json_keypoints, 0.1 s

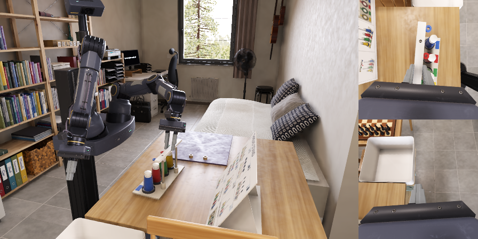R 227 -543 955, 6 -53 -85, -99 -10 0, 0. L 538 -262 996, -4 -34 -94, -99 11 0, 21. Base. Camera 865 -1249 1465, -26 91 -31, 96 28 0
{"right": {"points": [220.1, -479.5, 1056.1, 236.7, -542.0, 954.6, 216.8, -544.1, 954.6]}, "left": {"points": [542.9, -221.4, 1108.6, 518.0, -260.0, 995.9, 558.6, -264.4, 995.8]}, "base": [0.0, 0.0, 0.000]}

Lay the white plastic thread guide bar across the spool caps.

{"right": {"points": [220.0, -479.5, 1056.1, 236.7, -542.1, 954.6, 216.6, -544.2, 954.6]}, "left": {"points": [542.7, -220.8, 1099.7, 523.4, -260.0, 986.9, 552.9, -263.1, 986.8]}, "base": [0.0, 0.1, 0.000]}
